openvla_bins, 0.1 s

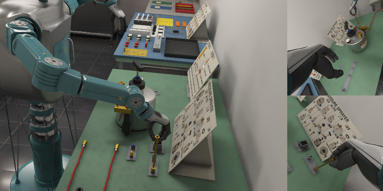R 50 163 1139, -6 88 48, 97 -7 25, 8, tips 16 36 124, 24 59 125, 7 59 125. L -144 -365 1659, -7 88 48, -81 -33 48, 39, tips 15 -20 124, 23 -74 126, 6 -74 125. Base. Camera 868, 6 -88 -48

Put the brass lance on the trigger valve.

128 128 128 128 128 128 0 128 128 128 128 128 128 128 128 128 128 128 128 128 128 128 105 128 128 128 128 128 128 128 128 128 128 128 128
